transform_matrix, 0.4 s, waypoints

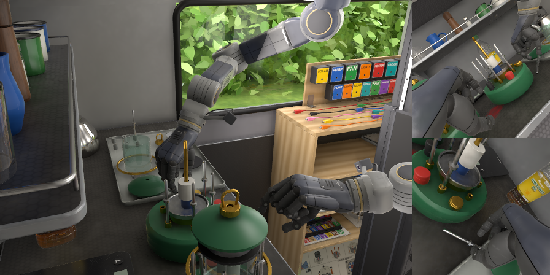R 538 -174 46, 0 0 -100, 93 36 0, 11, tips 15 28 124, 15 64 125, 6 44 74, -10 40 66, -21 39 59. L 459 88 88, 52 -37 -77, -63 44 -64, 29, tips 15 -16 124, 15 -77 125, 6 -44 74, -10 -40 66, -21 -39 59. Base. Camera 858 524 503, -45 -80 -40, -87 50 0
right matrix: -0.361 0.932 0.000 0.538 0.932 0.361 -0.005 -0.174 -0.005 -0.002 -1.000 0.046; gripper: 0.011; thumb: 0.015 0.028 0.124; index: 0.015 0.064 0.125; middle: 0.006 0.044 0.074; ring: -0.010 0.040 0.066; little: -0.021 0.039 0.059
left matrix: -0.576 -0.626 0.525 0.459 -0.817 0.441 -0.371 0.088 0.001 -0.643 -0.766 0.088; gripper: 0.029; thumb: 0.015 -0.016 0.124; index: 0.015 -0.077 0.125; middle: 0.006 -0.044 0.074; ring: -0.010 -0.040 0.066; little: -0.021 -0.039 0.059
base: 0.000 0.000 0.000

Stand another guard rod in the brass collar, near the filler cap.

right matrix: -0.353 0.936 -0.001 0.538 0.936 0.353 -0.004 -0.172 -0.004 -0.002 -1.000 0.021; gripper: 0.013; thumb: 0.015 0.027 0.125; index: 0.016 0.066 0.126; little: -0.021 0.039 0.060
left matrix: -0.576 -0.626 0.525 0.458 -0.817 0.441 -0.370 0.088 0.000 -0.642 -0.766 0.088; thumb: 0.015 -0.017 0.124; little: -0.021 -0.039 0.060
